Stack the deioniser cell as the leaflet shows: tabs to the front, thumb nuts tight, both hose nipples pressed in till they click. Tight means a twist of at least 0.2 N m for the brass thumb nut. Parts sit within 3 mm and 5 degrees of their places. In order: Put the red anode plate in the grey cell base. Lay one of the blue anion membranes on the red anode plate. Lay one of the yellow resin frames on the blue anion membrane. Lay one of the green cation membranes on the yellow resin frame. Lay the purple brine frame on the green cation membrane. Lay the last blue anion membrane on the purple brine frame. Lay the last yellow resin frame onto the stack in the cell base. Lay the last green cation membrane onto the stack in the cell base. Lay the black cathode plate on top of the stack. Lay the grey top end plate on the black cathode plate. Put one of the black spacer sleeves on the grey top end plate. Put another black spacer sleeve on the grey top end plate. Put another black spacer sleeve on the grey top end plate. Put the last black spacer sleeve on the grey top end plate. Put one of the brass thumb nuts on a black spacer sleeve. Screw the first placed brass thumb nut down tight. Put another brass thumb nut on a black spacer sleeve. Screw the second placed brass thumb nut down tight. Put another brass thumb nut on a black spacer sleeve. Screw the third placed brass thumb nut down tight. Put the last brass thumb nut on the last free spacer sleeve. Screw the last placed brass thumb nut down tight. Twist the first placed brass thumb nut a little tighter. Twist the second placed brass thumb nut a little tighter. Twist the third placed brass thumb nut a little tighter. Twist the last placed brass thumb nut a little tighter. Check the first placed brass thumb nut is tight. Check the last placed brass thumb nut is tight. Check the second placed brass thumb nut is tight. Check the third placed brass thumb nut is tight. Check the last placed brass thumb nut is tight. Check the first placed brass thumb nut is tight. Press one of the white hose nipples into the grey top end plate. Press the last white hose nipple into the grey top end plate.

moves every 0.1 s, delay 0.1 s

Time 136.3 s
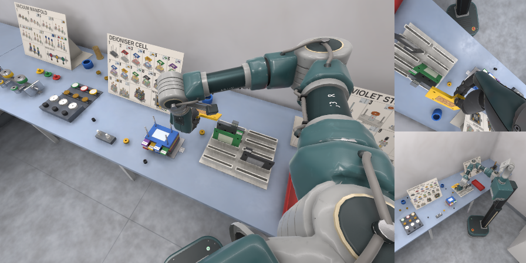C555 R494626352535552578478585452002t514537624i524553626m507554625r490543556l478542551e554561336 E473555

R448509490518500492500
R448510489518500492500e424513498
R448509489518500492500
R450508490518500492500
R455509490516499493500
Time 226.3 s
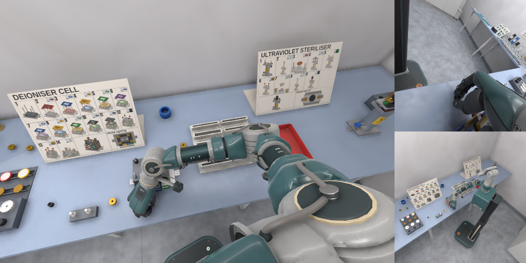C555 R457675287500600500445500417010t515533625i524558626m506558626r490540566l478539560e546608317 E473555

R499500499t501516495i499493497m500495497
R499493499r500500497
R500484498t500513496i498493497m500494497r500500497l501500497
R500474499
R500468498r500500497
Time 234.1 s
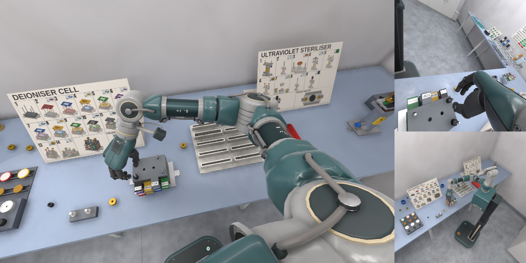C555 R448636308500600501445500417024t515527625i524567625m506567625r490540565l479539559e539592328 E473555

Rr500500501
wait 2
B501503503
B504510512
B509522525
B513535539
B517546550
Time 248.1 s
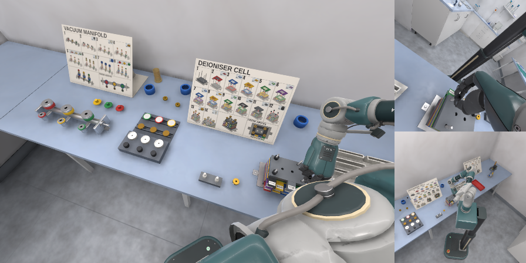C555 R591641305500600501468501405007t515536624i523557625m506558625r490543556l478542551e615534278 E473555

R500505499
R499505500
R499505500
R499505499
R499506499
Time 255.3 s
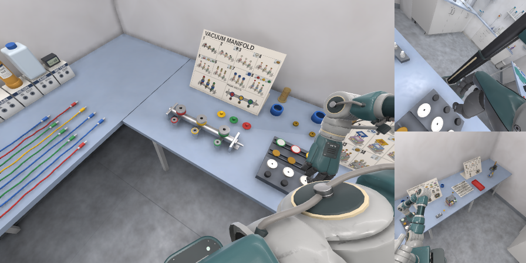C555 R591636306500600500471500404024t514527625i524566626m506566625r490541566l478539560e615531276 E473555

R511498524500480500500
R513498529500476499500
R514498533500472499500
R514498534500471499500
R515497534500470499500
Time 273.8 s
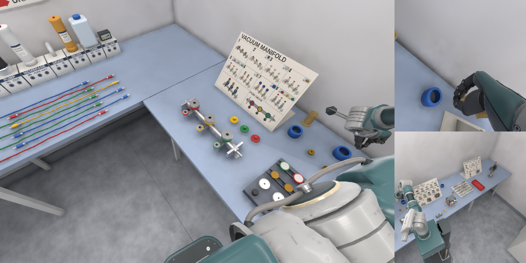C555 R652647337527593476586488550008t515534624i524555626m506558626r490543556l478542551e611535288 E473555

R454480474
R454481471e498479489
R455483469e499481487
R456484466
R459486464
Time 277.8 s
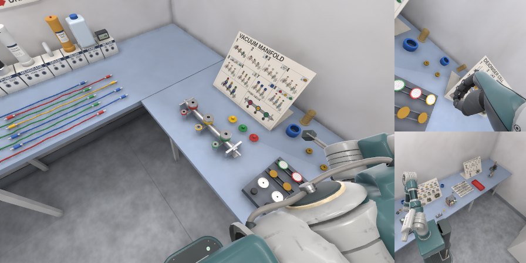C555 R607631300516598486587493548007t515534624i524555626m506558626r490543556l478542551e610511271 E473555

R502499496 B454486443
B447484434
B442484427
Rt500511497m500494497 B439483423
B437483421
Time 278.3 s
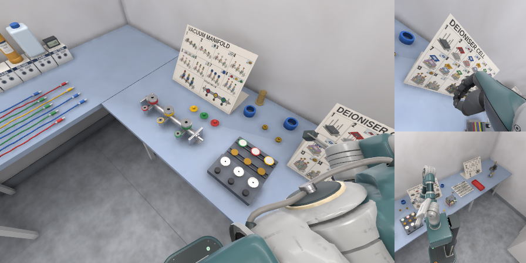C555 R606631300515598486587493548007t515534624i524555626m506558626r490543556l478542551e611511269 E473555

B437483422
B439484424
B444485430
B451486438
B460488449
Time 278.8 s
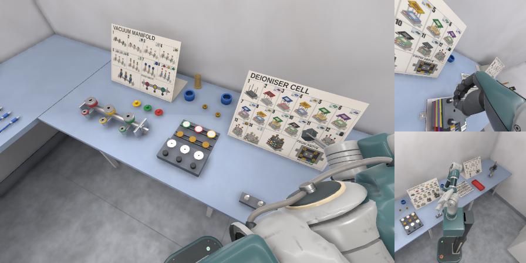C555 R605631300515598486587493548007t515534625i524555625m506558626r490543556l478542551e609511271 E473555

B469490460
B479493474
B490496487
hold
hold
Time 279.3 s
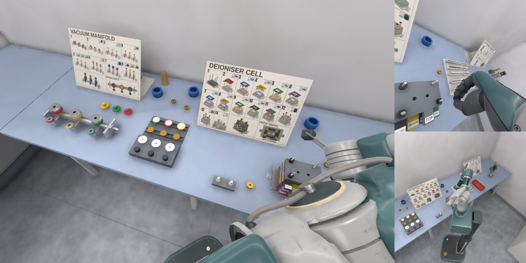C555 R605631301515598486587493548007t515534625i524555625m506558626r490543556l478542551e606512276 E473555

hold
hold
hold
hold
hold
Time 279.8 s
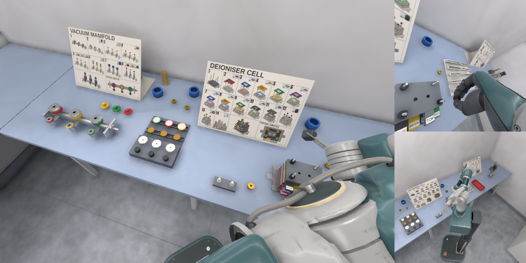C555 R606631300515598486587493548007t515534625i524555625m506558626r490543556l478542551e607511275 E473555

hold
R499499502500506500500
R500499505499513500500
R500499508498519501500
R499499509498523501500
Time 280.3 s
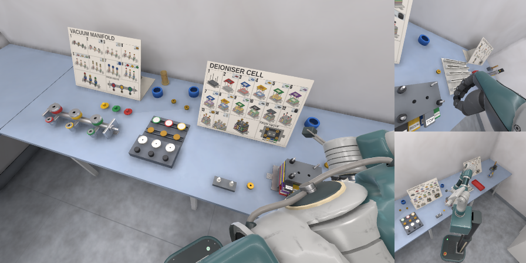C555 R606631301513598484592494538007t515534625i524555625m506558626r490543556l478542551e608513276 E473555

R499498510498526501500
R500498511498528501500
R500498511498529501500
R500499510498529501500
R499499509497528502500
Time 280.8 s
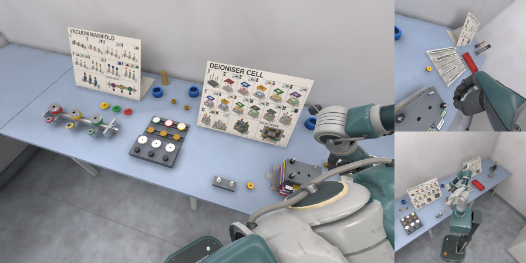C555 R606630306502597476600496493007t515534625i524555625m506558626r490543556l478542551e610520279 E473555

R500498509497528502500
R500498509498528501500
R500499510498528501500
R500500509498528501500
R500501509498529501500e504520506
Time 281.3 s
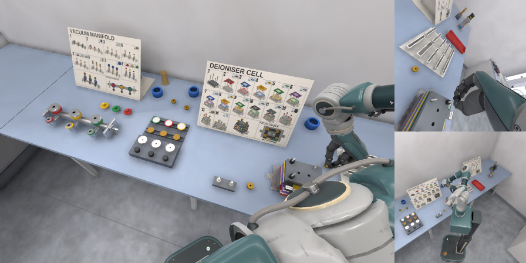C555 R606630312488596475585497447007t515534625i524555625m506558626r490543556l478542551e612527282 E473555

R500503509497529501500
R501505508498527501500
R501509507498522501500
R500512504499516501500
R499512502
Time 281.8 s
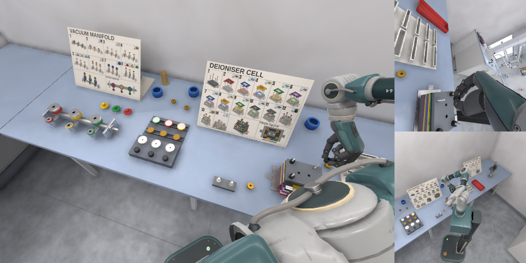C555 R606632316476595479553495416007t515534625i524555625m506558626r490543556l478542551e612536285 E473555

R499511499500503500500
R499509499
R499508499
R500506499
R500504498t502511496
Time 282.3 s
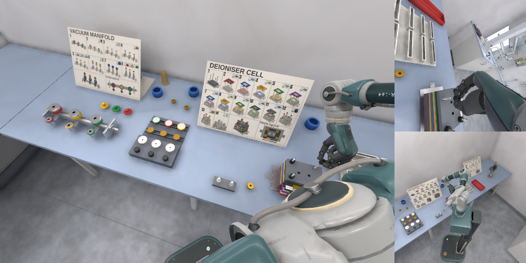C555 R606637317475595480549495413007t515534625i524555625m506558626r490543556l478542551e612539287 E473555

R499502499
R499501499
hold
hold
hold
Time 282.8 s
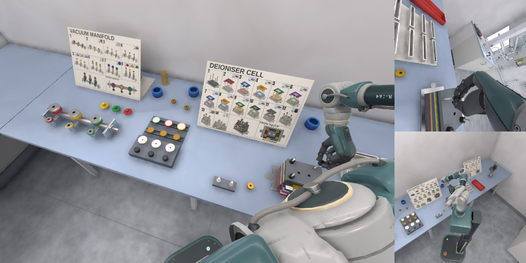C555 R606639317475595480549495413007t516534624i524555625m506558625r490543556l478542551e612539287 E473555

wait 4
R500500500500500499500
R501501501500500497500
R501502501
R500504499
R499505499
R499506498
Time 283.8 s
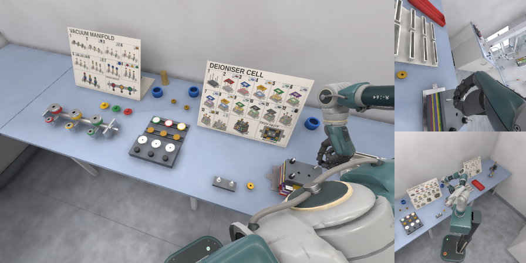C555 R606640317477595480549493413007t516534624i524555625m506558625r490543556l478542551e612541288 E473555

R499505499
R500505499
R499505499
R499506499
R499506499
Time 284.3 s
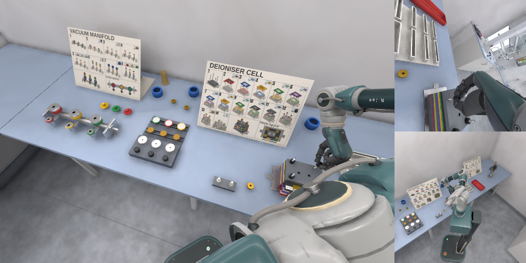C555 R606643317477595480549493413007t516534624i524555625m506558625r490543556l478542551e612542289 E473555

R500505499
R500505499
R499505499t500511497
R499506499
R499506499
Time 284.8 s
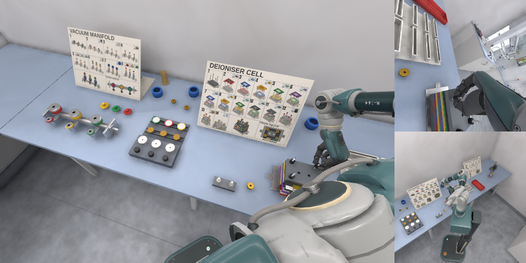C555 R606646317477595480549493413007t515534624i524555625m506558625r490543556l478542551e612545290 E473555

R499505499
R499505499
R500505499
R500506499
R499504499
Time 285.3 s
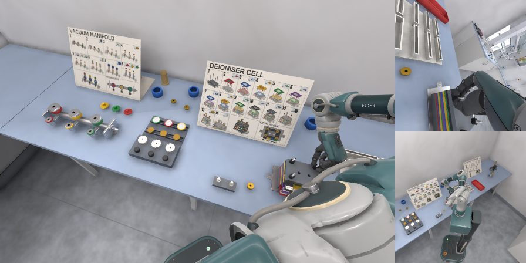C555 R607649317477595480549493413007t515534624i524554625m506558625r490543556l478542551e612547291 E473555

R499499499
hold
hold
hold
hold
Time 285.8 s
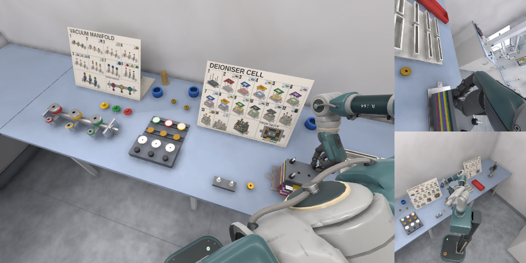C555 R607649317477595480549493413007t515534624i524554625m506558625r490543556l478542551e612546291 E473555

R499500499
Rm500495498
Rt501505499i499498499m500498499
R499500499500501499500t500499500i500501500m499500500
R499500499500502499500m500501500
R499500499500503499500t500498500i500502500m500502500
R499498499500501500500t500498500i500502500m500502500
R499496499501498501500t500497500i500504500m500503500
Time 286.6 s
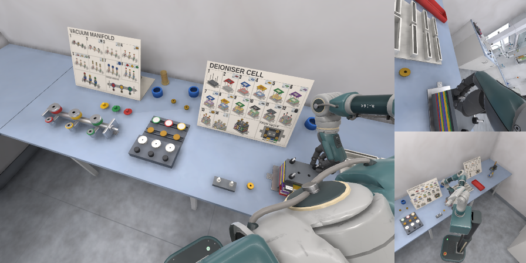C555 R606649317478595480547493412012t515531624i524556625m506560626r490543556l478542551e611547291 E473555

R499488499501497501500t500494500i500510500m500506500r500498504l500500502
R499478498t500497500r500499504l501498505
R499470498r500497504l500499503
R499467499r500499505l501498505
R499475499r500499505l500499504
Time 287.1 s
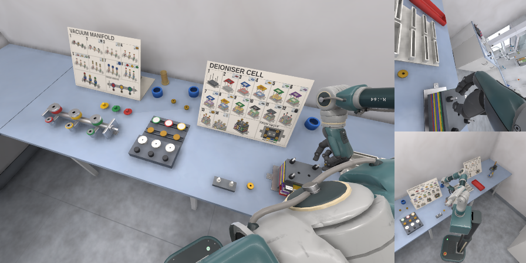C555 R606639317477595481549494413024t514527624i524566625m506566626r490540561l478540555e612539288 E473555

R500487499
Rr500500502
Rr500500501l500500501
hold
Rr500500501
hold
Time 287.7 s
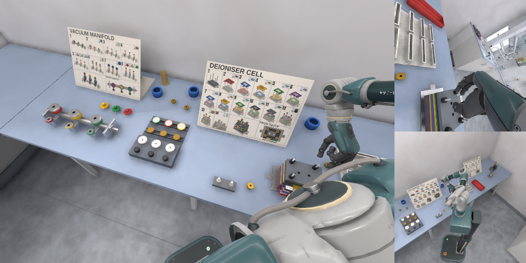C555 R606635317477595480549494413024t515528624i524566625m506566626r490540566l478539559e612537287 E473555

hold
R509498502502503497500t500497500i500503500m500503500
R520496506503506495500t500491500i500508500m500509500
R532493510505509492500i500508500
R537493512506510491500
R542493514507511489500
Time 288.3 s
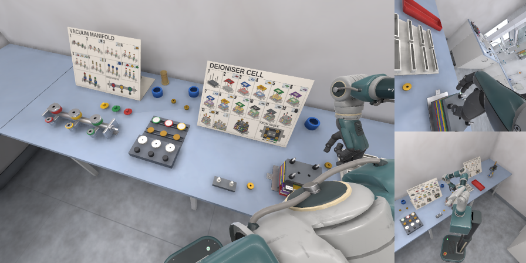C555 R616634321483598487541495409039t514520625i524574625m506574626r490540566l478539559e612536286 E473555

R543496514507512489500
R540504513506511490500
R533515511505509491500
R522525508504506493500
R511531504503504496500
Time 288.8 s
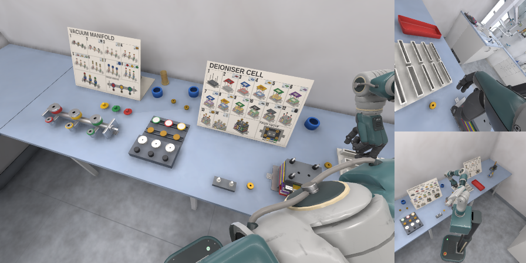C555 R636638328499600499522499403042t514519624i524575625m506575626r490540566l478539559e612542289 E473555

R504533501
R501533499
R499532499
R499532499
R499530499
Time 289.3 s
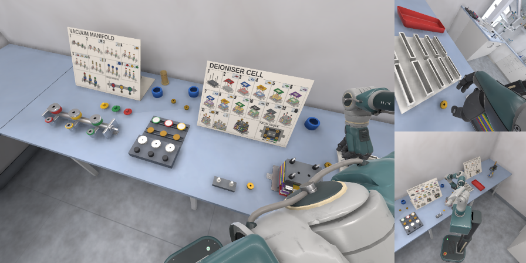C555 R638655329500600500521500402042t514519624i524575625m506575626r490540566l478539559e610554294 E473555

R499527499
R499522499
R499519498
R499514498
R499511498
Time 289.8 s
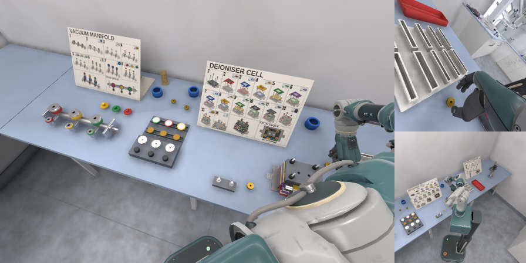C555 R638667329500600500521500402042t514519624i524575625m506575626r490540566l478539559e608564296 E473555

R499506499
R499504499
hold
hold
hold
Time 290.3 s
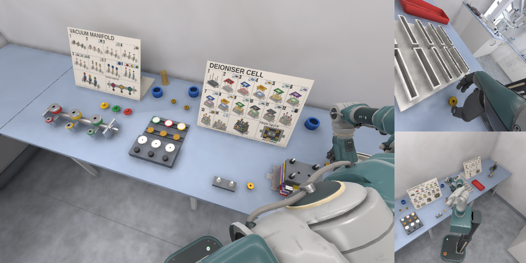C555 R638669329500600500521500402042t514519624i524575625m506575626r490540566l478539559e607566296 E473555

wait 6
R499499498
hold
hold
hold
R499500499
R499502499
R499504500
R498505500
R498505501
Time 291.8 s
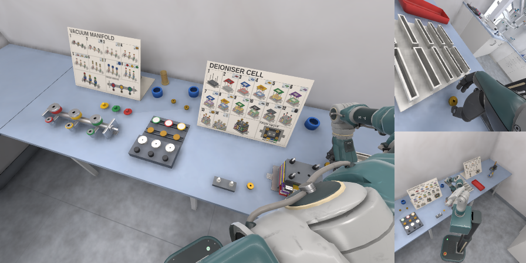C555 R638670329500600500521500402042t514519624i524575625m506575626r490540566l478539559e607567297 E473555

R498505500
R499505500
R499505499
R499505499
R499504498
